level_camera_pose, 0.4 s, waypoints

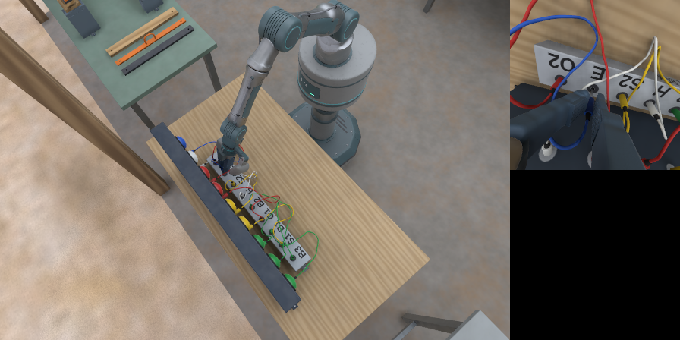R -247 1286 501, -28 92 -26, 62 -4 -79, 11. Base. Camera 1382, -9 93 36, 100 9 0
R438822375472592474562496421011 B500500500

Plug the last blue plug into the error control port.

R438824375472592474562496421000
